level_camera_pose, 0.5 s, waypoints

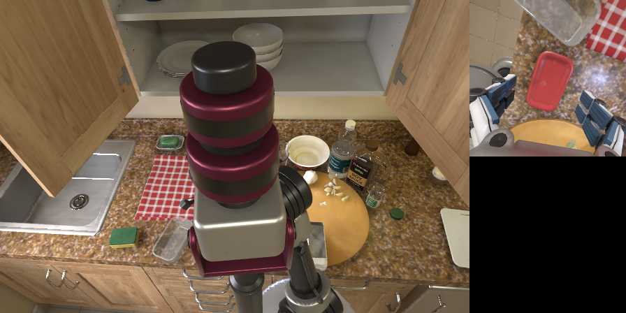R -129 938 552, 0 100 -1, -1 1 100, 114. Camera 1047, -5 74 67, 100 7 0
R468735388500600499499501600114

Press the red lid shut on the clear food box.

R471752390500600499508501600114
